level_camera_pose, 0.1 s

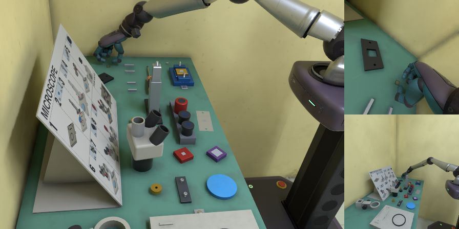R -180 627 1160, -6 100 0, -99 -6 -13, 11, tips 17 29 107, 17 65 108, 6 43 74, -10 40 66, -22 39 59. Base. Camera 637, 6 59 81, 99 -10 0
R455657540494600500401494487011t500500500i500500500m500500500r500500500l500500500 B500500500

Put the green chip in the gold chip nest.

R455658540495600499401495486010
